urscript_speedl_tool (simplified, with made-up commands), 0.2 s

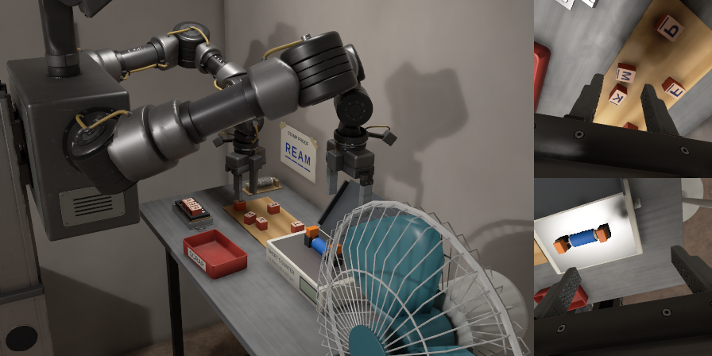R 171 572 1183, 0 100 0, 44 0 -90, 110. L -56 716 1525, -1 100 -1, 66 1 75, 47. Camera 816, 0 40 91, 100 0 0

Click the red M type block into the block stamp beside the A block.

right: speedl(in_tool([0.000, 0.000, 0.000, 0.00, 0.00, 0.00]), a=5)
right: rq_move(0)
left: speedl(in_tool([-0.037, 0.015, 0.073, 0.00, -0.01, -0.04]), a=5)
left: rq_move(147)
